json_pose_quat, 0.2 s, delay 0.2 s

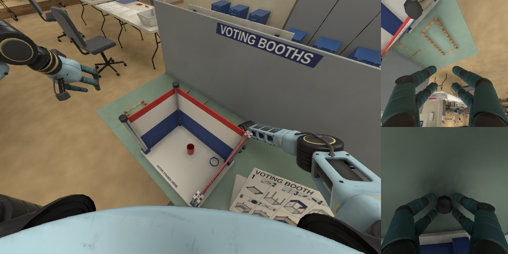R 496 -256 19, 0 0 -100, -73 -69 0, 30, tips 19 -23 131, 19 23 131, -19 23 131, -19 -23 131. L 487 399 483, 52 8 -85, -23 97 -5, 28, tips 18 22 131, 19 -22 132, -19 -22 131, -19 22 131. Base. Camera 125 6 780, 55 4 -83, 7 -100 0
{"right": {"position": [0.496, -0.256, 0.019], "rotation": [0.001, 0.918, -0.396, 0.000], "gripper": 0.030, "thumb": [0.019, -0.023, 0.131], "index": [0.019, 0.023, 0.131], "middle": [-0.019, 0.023, 0.131], "ring": [-0.019, -0.023, 0.131]}, "left": {"position": [0.487, 0.399, 0.483], "rotation": [0.273, -0.119, 0.955, 0.006], "gripper": 0.028, "thumb": [0.018, 0.022, 0.131], "index": [0.019, -0.022, 0.132], "middle": [-0.019, -0.022, 0.131], "ring": [-0.019, 0.022, 0.131]}, "base": [0.000, 0.000, 0.000]}

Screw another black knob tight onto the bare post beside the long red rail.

{"right": {"position": [0.496, -0.257, 0.018], "rotation": [0.001, 0.919, -0.395, 0.002], "gripper": 0.025, "thumb": [0.019, -0.018, 0.131], "index": [0.019, 0.018, 0.131], "middle": [-0.019, 0.018, 0.131], "ring": [-0.019, -0.018, 0.131]}, "left": {"position": [0.486, 0.399, 0.483], "thumb": [0.018, 0.023, 0.131], "ring": [-0.019, 0.023, 0.131]}}
